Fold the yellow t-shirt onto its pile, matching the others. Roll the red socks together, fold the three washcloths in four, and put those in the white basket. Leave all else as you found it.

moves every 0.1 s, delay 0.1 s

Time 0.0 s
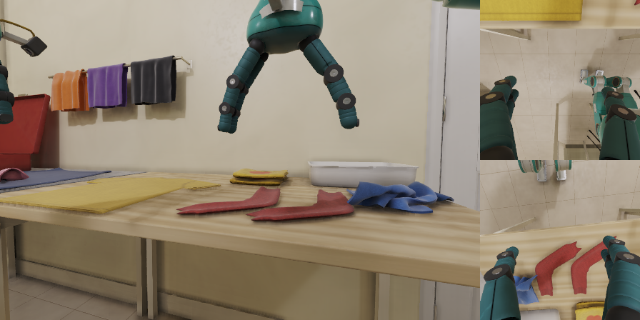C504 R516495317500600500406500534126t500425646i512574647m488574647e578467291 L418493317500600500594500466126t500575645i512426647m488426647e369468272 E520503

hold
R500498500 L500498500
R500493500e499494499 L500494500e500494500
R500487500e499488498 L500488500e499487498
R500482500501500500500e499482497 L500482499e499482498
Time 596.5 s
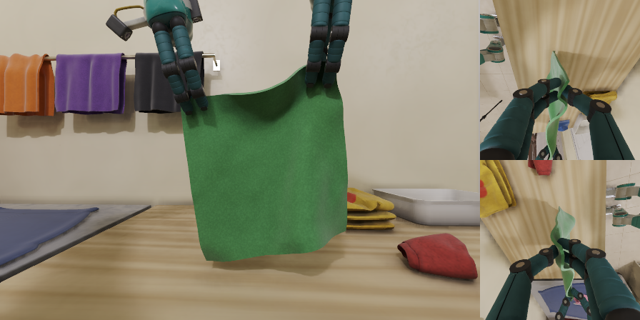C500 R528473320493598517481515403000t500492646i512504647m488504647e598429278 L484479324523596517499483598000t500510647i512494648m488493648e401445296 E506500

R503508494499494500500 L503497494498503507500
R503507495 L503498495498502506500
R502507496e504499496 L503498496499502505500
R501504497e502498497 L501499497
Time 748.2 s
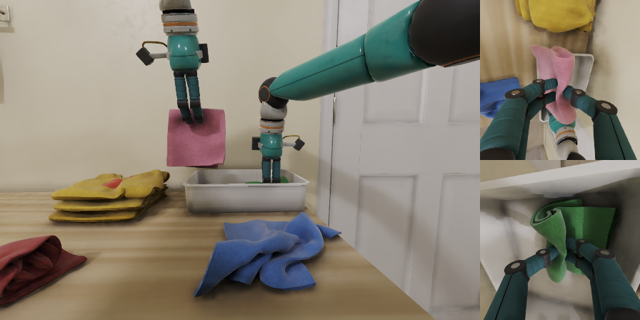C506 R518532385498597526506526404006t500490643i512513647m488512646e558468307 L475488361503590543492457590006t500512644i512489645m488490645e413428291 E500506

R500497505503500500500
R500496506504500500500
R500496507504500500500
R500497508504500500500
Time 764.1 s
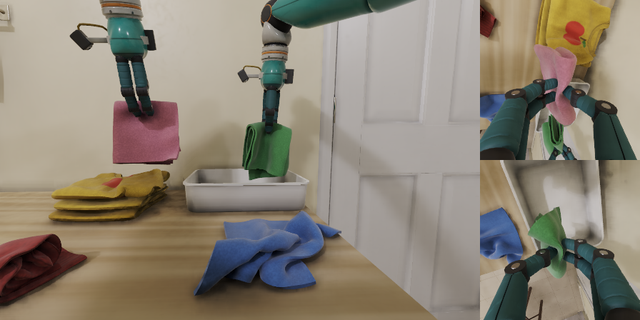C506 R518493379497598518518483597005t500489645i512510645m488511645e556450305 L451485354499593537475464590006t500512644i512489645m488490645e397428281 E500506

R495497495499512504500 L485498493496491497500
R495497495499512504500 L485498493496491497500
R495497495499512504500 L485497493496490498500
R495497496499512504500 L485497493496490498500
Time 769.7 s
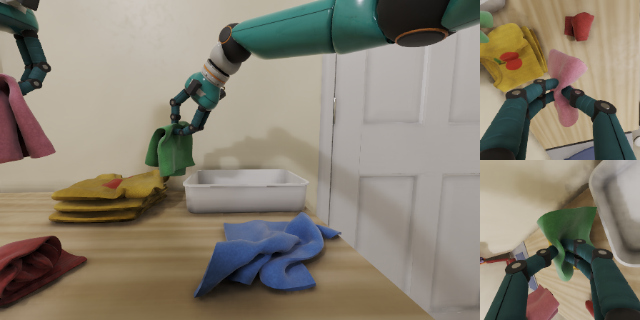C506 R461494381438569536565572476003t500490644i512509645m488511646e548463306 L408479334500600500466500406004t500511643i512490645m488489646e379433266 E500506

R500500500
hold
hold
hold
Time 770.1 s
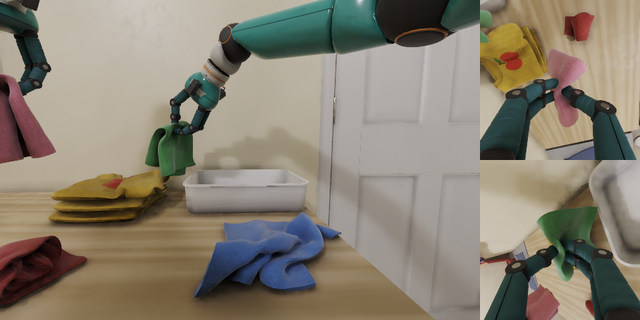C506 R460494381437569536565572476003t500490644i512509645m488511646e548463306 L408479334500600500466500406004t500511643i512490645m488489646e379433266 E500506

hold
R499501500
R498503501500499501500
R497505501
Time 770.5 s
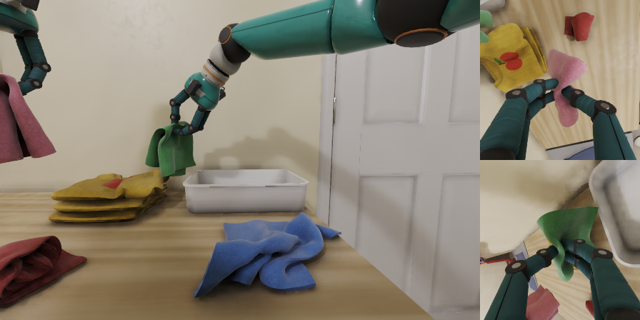C506 R460494381437569536565572476003t500490644i512509645m488511646e548463306 L408479334500600500466500406004t500511643i512490645m488489646e379433266 E500506

R496506502500499502500
R495508503500498503500
R495511503500497503500
R497513503501497503500
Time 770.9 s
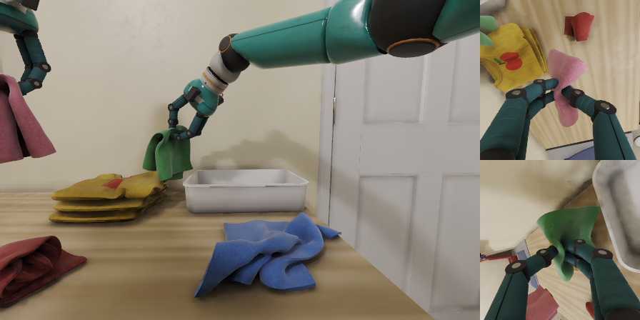C506 R458497382434567534564574478003t500490644i512509645m488511646e546466306 L408479334500600500466500406004t500511643i512490645m488489646e379433266 E500506

R499514502501498503500
R502516502500498503500
R503516502501498503500
R505516502501498503500
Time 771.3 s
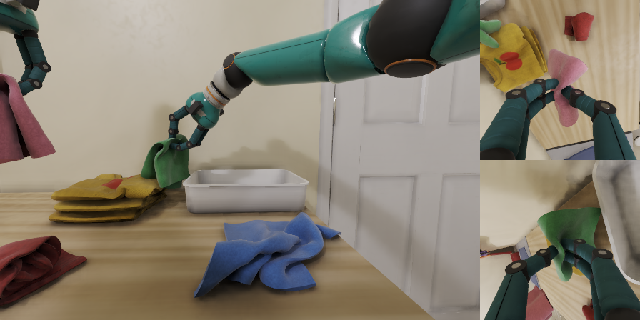C506 R458504383430564532561577481003t500490644i512509645m488511646e545471306 L408479334500600500465500406004t500511643i512490645m488489646e379433266 E500506

R506514501501498502500
R509512501501498502500t500515493
R511510501500497502500
R513509501500497502500
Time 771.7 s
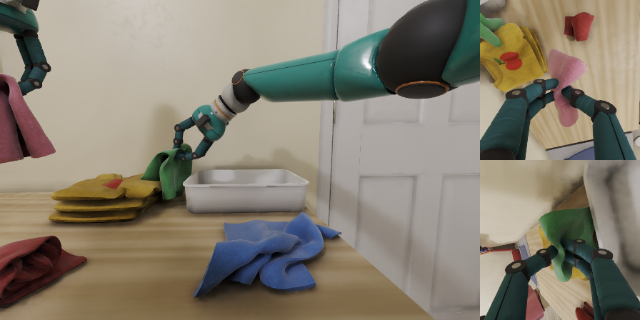C506 R461510383427561531559579484003t500489645i512509645m488510646e549477306 L408479334500600500466500406004t500511643i512490645m488489646e379433266 E500506

R514509501501497502500
R516508501501497502500
R517508501500498502500i500490496
R515508500500497502500e513505500
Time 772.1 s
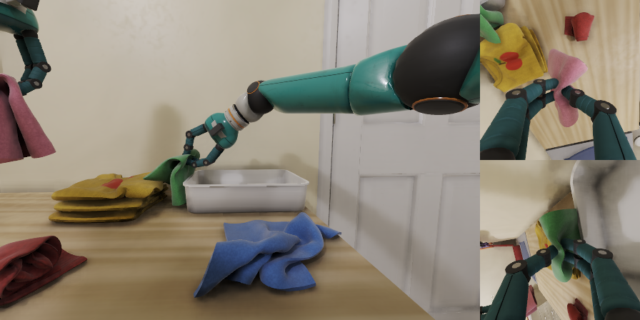C506 R468513384424559528558581487003t500489645i512509645m488510646e554481306 L408479334500600500466500406004t500511643i512490645m488489646e379433266 E500506

R515509500500497501500 Le502497500
R515508501499498500500
R514507500499498500500
R512507500500498500500
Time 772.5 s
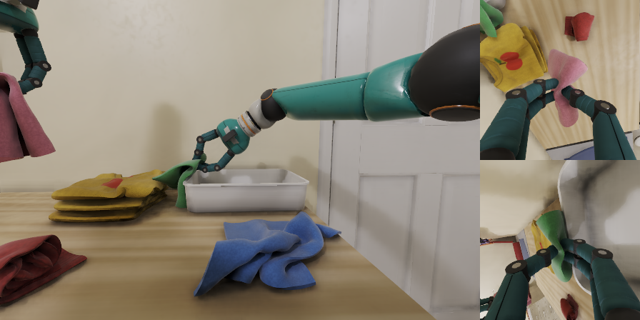C506 R474516384422558524557581488003t500489645i512509645m488510645e559483306 L408479334500600500465500406004t500511643i512490645m488489646e379432265 E500506

R510506500500498500500
R507504500
R504502500
R502501500500499500500
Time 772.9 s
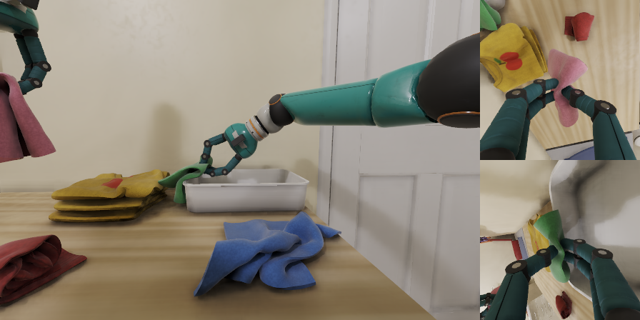C506 R478519384422558523558581490003t500489645i512509645m488510645e561485306 L408479334500600500466500406004t500511643i512490645m488489646e379432265 E500506

hold
hold
hold
hold
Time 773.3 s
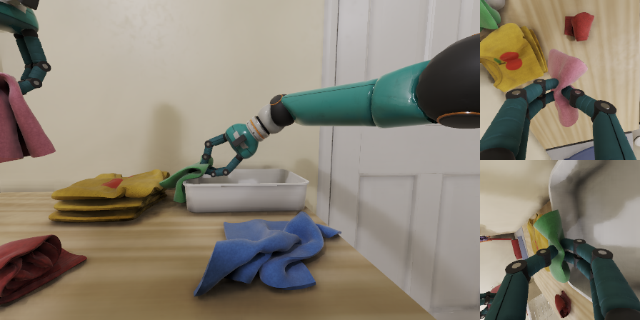C506 R478519384422558522558581490003t500489645i512509645m488510645e561485306 L408479334500600500466500406004t500511643i512490645m488489646e379432265 E500506

hold
hold
hold
hold
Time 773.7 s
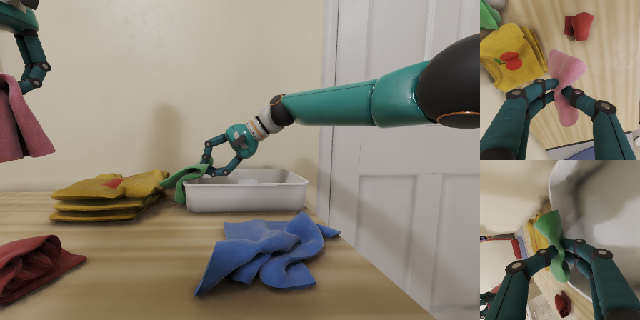C506 R478519384422558522558581490003t500489645i512509645m488510645e561485306 L408479334500600500466500406004t500511643i512490645m488489646e379432265 E500506

hold
hold
hold
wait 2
R502500500
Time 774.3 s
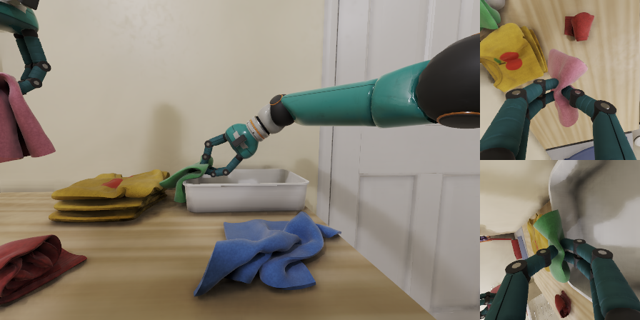C506 R478519384422558522558581490003t500489645i512509645m488510645e561485306 L408479334500600500466500406004t500511643i512490645m488489646e379432265 E500506

R504500500
R507500500
R510501500500499501500
R512501500500498501500
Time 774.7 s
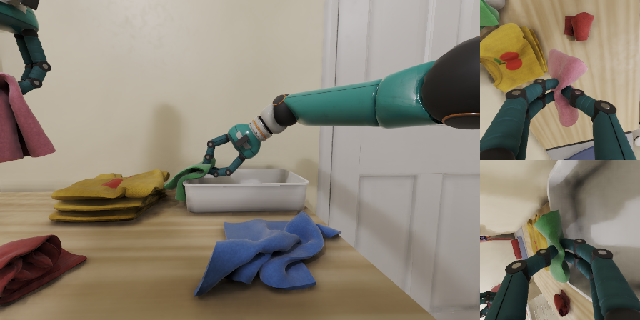C506 R481519384421558522557581490003t500489645i512509645m488510645e563486306 L408479334500600500466500406004t500511643i512490645m488489646e379432265 E500506

R513501501
R513501501500499500500
R513503500499498500500
R513504500499498499500
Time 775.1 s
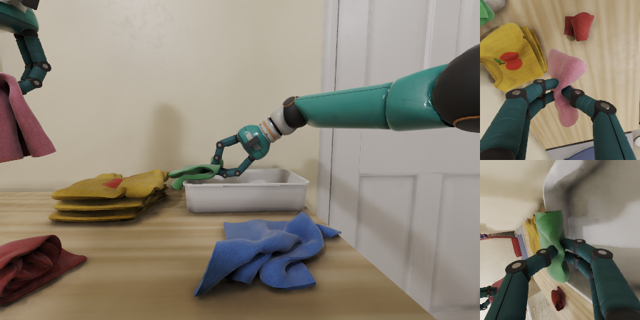C506 R486520384421558520557581491003t500489645i512509645m488510645e566486305 L408479334500600500466500406004t500511643i512490645m488489646e379432265 E500506

R512506501500498499500
R511507501500498499500
R510508500500498499500
R509508500500499498500
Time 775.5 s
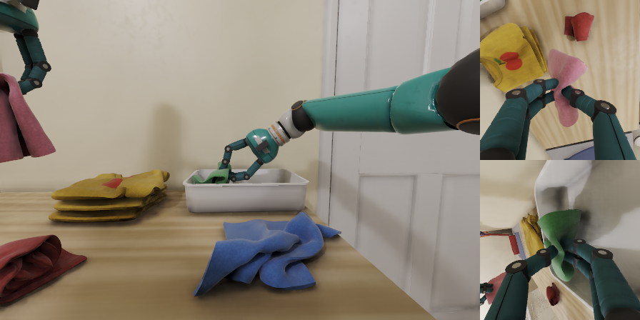C506 R491522384421559517559581492003t500489645i512509645m488510645e566487305 L408479334500600500466500406004t500511643i512490645m488489646e379432265 E500506

R509509501500499498500
R508509501500498498500
R507509501500498498500
R507509500500499498500
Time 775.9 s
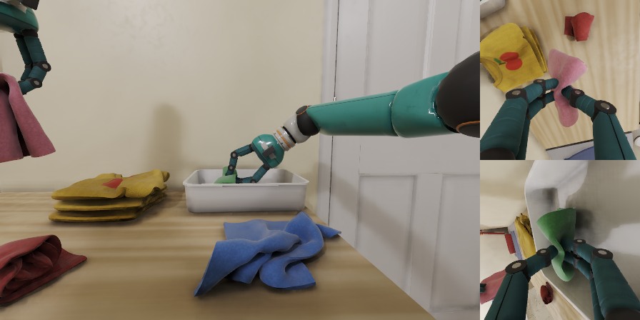C506 R495526384423561515561579494003t500489645i512509645m488510645e566488305 L408479334500600500466500406004t500511643i512490645m488489646e379432265 E500506

R507510500500499498500
R506509501500499498500
R503508501500499499500
R502506501500499499500
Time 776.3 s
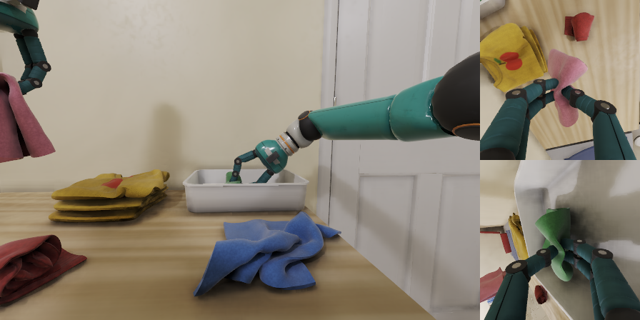C506 R498530384424563514563577495003t500489645i512509645m488510645e565488305 L408479334500600500466500406004t500511643i512490645m488489646e379432265 E500506

R502504500
hold
hold
hold
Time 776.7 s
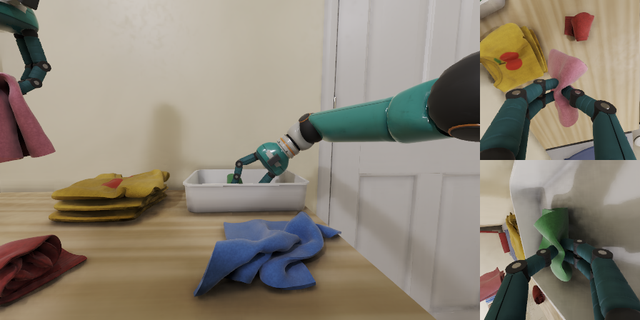C506 R499532385424564514564577495003t500489645i512509645m488510645e564489305 L408479334500600500466500406004t500511643i512490645m488489646e379432265 E500506

R500501500t500513493i500491496m500490496
R500502500t500506497i500497499m500496499
R500502500t500494500i500507501m500506501
R500501500t500494501
R501501500t500486501i500515501m500513501
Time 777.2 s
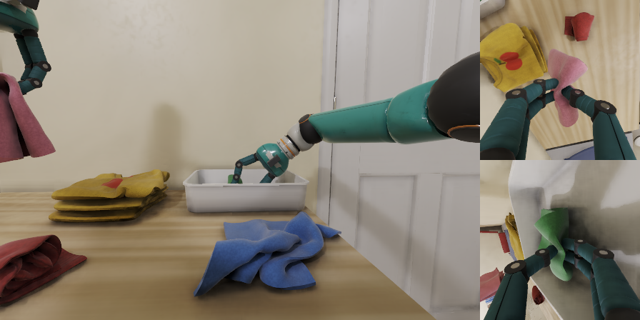C506 R499533385424564514564577495008t500487645i512512646m488513646e564489305 L408479334500600500466500406004t500511643i512490645m488489646e379432265 E500506

Rt500493501i500507501m500507500
R502500500t500491500i500509500m500509500
R503500500t500497500i500503500m500503500
R503500500t500495500i500505500m500505500
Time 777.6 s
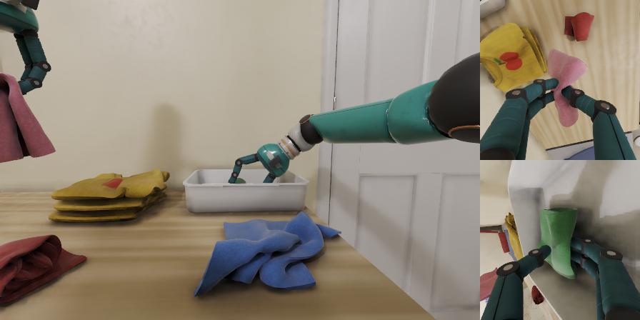C506 R499533385424564514564577495029t500476646i512522647m488523647e564489305 L408479334500600500466500406004t500511643i512490645m488489646e379432265 E500506

R504500500t500497500i500503500
Rm500502500
hold
hold
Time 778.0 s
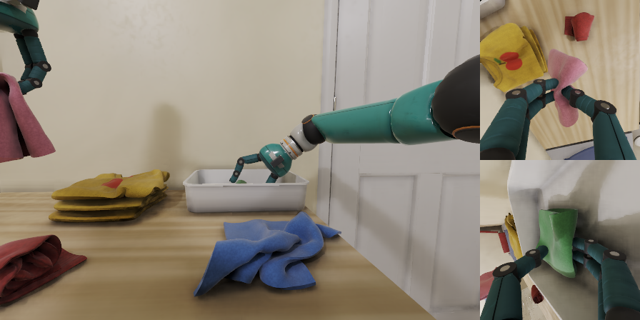C506 R501533385424564514564577495036t500473646i512526647m488526647e565489305 L408479334500600500466500406004t500511643i512490645m488489646e379432265 E500506

R503500500
R506499500500500499500
R511499499
R515498498500500499500
R517496498500499498500
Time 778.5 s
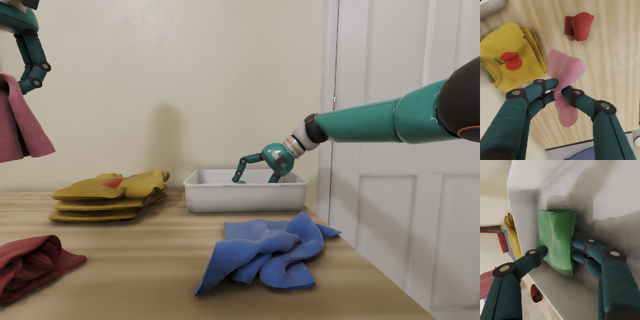C506 R504533384425565514565576495036t500473646i512526647m488526647e569489304 L408479334500600500466500406004t500511643i512490645m488489646e379432265 E500506

R518493498500499497500
R517490497500500496500
R517487496500501496500e520489498
R515484496500501496500
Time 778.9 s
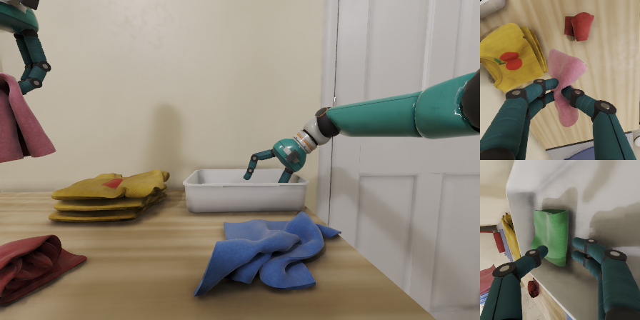C506 R511530383428568513568573495036t500473646i512526647m488526647e574488304 L408479334500600500466500406004t500511643i512490645m488489646e379432265 E500506

R512483496500501496500
R508484495500500495500
R505484495500500494500
R503484496500500494500
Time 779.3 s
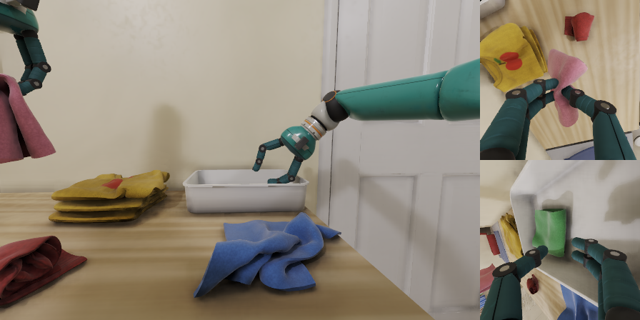C506 R516523381433572515573569494036t500473646i512526647m488526647e581482303 L408480334500600500466500406004t500511643i512490645m488489646e379432265 E500506

R502484496500500494500
R501485495500500494500
R500485494500500494500
R501485495500501494500
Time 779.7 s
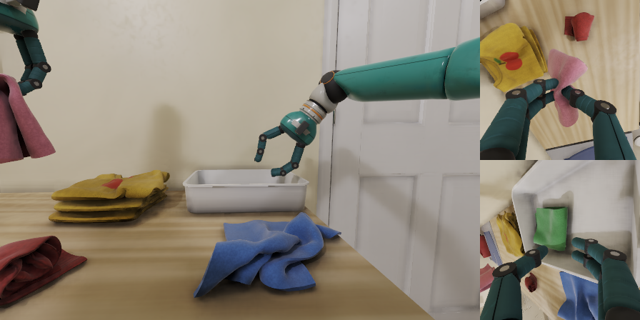C506 R518516379441579515579561494036t500473646i512526647m488526647e583475303 L408479334500600500466500406004t500511643i512490645m488489646e379432265 E500506

R500484495500500494500
R500485494500500494500
R500485494500500494500
R500487495500500494500
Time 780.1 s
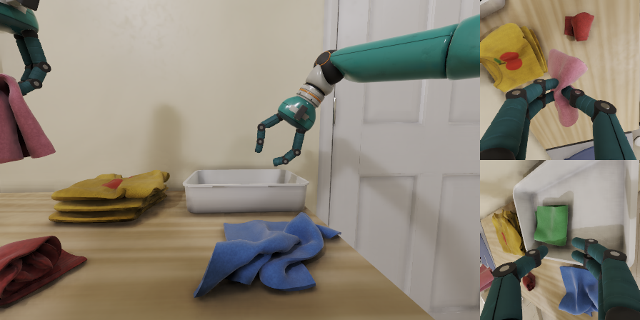C506 R518510377447583515584554494036t500473646i512526647m488526647e583471303 L408479334500600500466500406004t500511643i512490645m488489646e379432265 E500506

R500490496499500496500
R500493497500500497500
R500496498500500498500
R500497499
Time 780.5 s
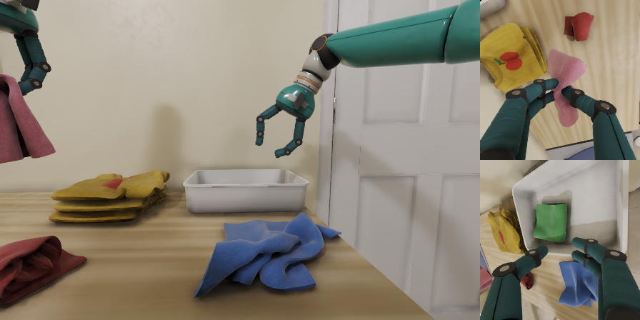C506 R518505375453587515587548494036t500473646i512526647m488526647e583467303 L408479334500600500466500406004t500511643i512490645m488489646e379432265 E500506

hold
R499500500
hold
Rt500496500i500504500m500504500
R501500500t500493500i500507500m500507500 L501500500500499500500
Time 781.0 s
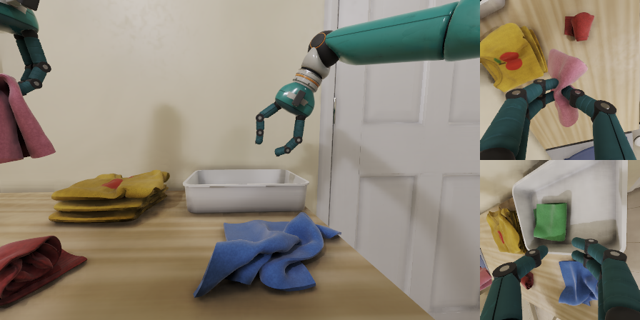C506 R518505375453587515588548494036t500473646i512526647m488526647e582467303 L408479334500600500466500406004t500511643i512490645m488489646e379432265 E500506

R502499500 L501500501500498500500
R502498499 L502500501500496500500
R502498499500500499500 L503500501500495500500
R502498499 L504500502500495499500
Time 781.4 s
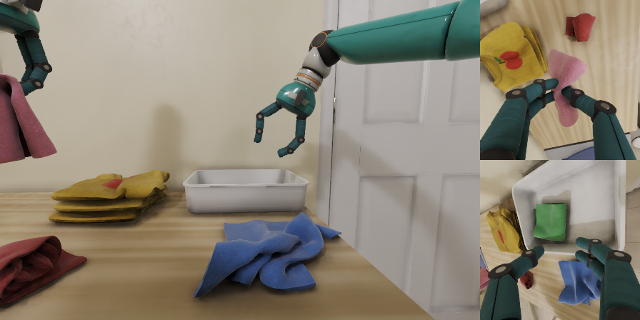C506 R518504375453587515588548494049t500466646i512532647m488532647e583466303 L408479334500600500469500405004t500511643i512490645m488489646e380432266 E500506

R503498499500499499500e502493499 L504501502500494499500
R504497498e503494499 L505501502500492500500
R505496498500499499500 L507501503500490500500
R506495498501499499500 L508500504500489499500
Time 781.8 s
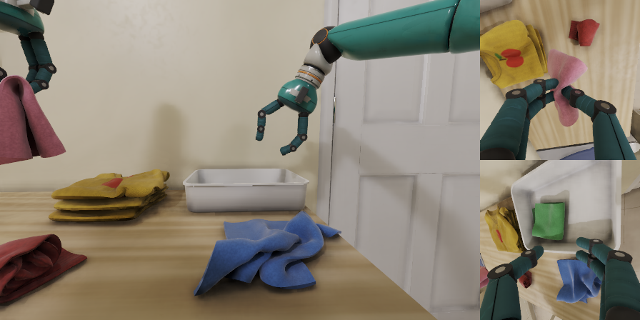C506 R520503374455588514588546495050t500466646i512533647m488533647e584464302 L410479335501600500478500402004t500511643i512490645m488489646e381432267 E500506

R507496497501499499500 L508501504500488499500
R507495496500498498500 L510501504500487499500
R507494496500498498500 L512502504500486498500
R508494496500499498500 L512502506501484498500
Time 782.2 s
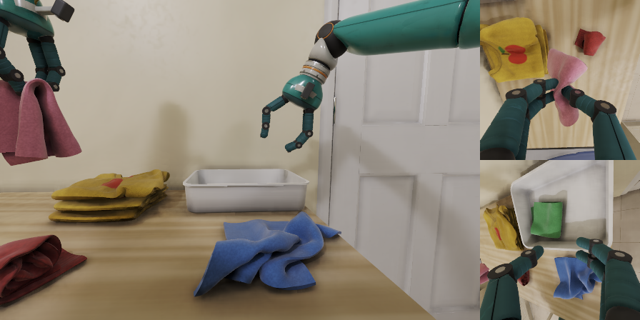C506 R523501373456589514589545497050t500466646i512533647m488533647e586463302 L414480337502600501496501400004t500511643i512490645m488489646e382431269 E500506

R509494495500498498500 L513501506501483499500
R509494495501498498500 L515501506500482499500
R509494495501498498500 L515501507500482498500
R510494494500498498500 L515501507500482498500
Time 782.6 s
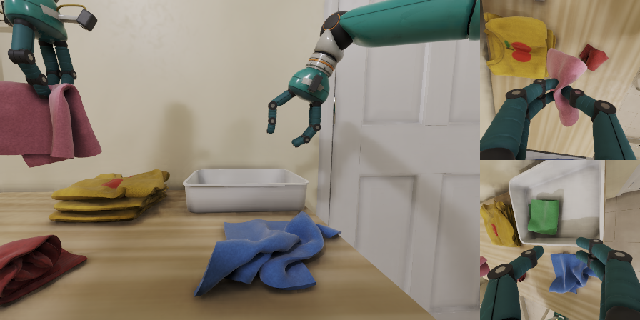C506 R526498371459590514591542500050t500466646i512533647m488533647e588461300 L420481339503600502521501402004t500511643i512490645m488489646e385430271 E500506

R509494494500498498500 L516501507500482499500t500488495
R510495494500498498500 L516502507501482499500
R510495494500498498500 L516502507501482498500
R509495494501498498500 L516502508500483497500i500510496
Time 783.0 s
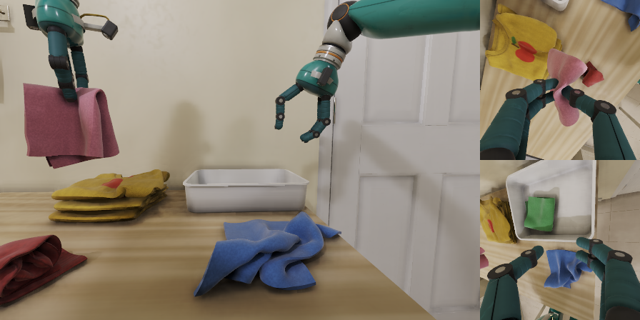C506 R531496368461591513592539502050t500466646i512533647m488533647e591460299 L427481342504600504547501412004t500510643i512490645m488489646e389429274 E500506

R509494494501498498500 L517501509500485497500
R510495494500498497500 L518501508500486496500m500512495
R510496494 L518501509501486496500
R510496494500499498500 L517501509501485496500t500488494
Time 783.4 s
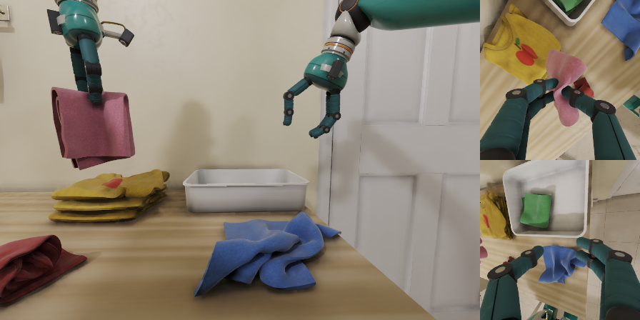C506 R535493366464592513593536506050t500466646i512533647m488533647e594458297 L435482346508600505566499425004t500510643i512490645m488489646e392429278 E500506

R509496493501498498500 L519501509501485496500
R509496493501498498500 L519501510500486495500
R510497493500498498500 L520501510500486495500
R510498493500498498500 L520501510501486496500
